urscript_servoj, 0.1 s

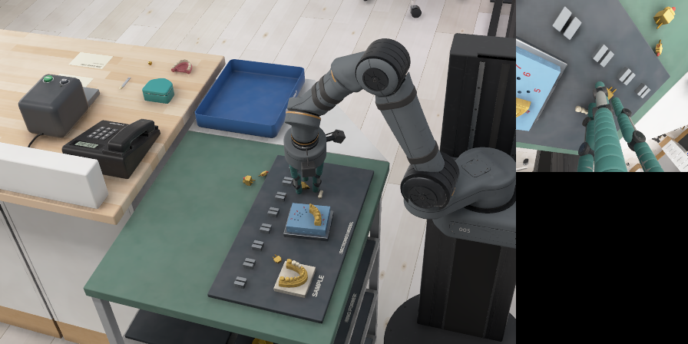R joints 45 52 16 124 -34 40 -80, 65 -426 33, -25 -10 -96, -11 -99 13, 33. Torso joints 681. Base. Camera 1315 -8 1255, -69 -30 -66, -33 94 -9
servoj([0.7800, 0.9097, 0.2779, 2.1698, -0.6013, 0.7053, -1.4050])
rq_move(190)
set_torso([0.681])
set_base([0.000, 0.000, 0.0000])

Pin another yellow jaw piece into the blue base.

servoj([0.7797, 0.9140, 0.2828, 2.1742, -0.6032, 0.6909, -1.3983])
